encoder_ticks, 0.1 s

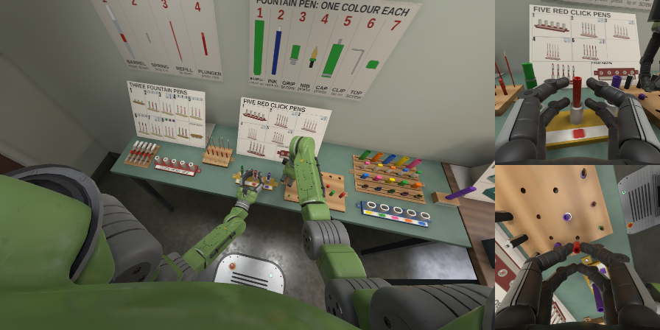R joints -14 4 36 54 142 115 -2, 526 -88 56, 1 0 -100, -92 39 -1, 6, tips 18 -11 146, 18 10 146, -18 5 144, -18 -7 145. L joints -26 -11 0 68 19 42 54, 518 70 54, 99 -15 -2, -15 -99 0, 24, tips 19 20 146, 18 -20 146, -18 -20 147, -18 20 146. Torso joints 805. Base. Camera 100 15 838, 51 11 -86, 22 -98 0
1891,2096,2461,2661,3661,3358,2028,6,18,-11,146,18,10,146,-18,5,144,-18,-7,145,1757,1923,2051,2819,2270,2521,2666,24,19,20,146,18,-20,146,-18,-20,147,-18,20,146,805,0,0,2048

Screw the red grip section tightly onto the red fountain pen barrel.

1881,2079,2525,2665,3611,3446,1937,0,18,-3,143,18,-1,141,-18,-2,141,-18,0,141,1757,1923,2051,2819,2270,2520,2666,24,19,21,146,18,-20,146,-18,-20,147,-18,20,146,805,0,0,2048
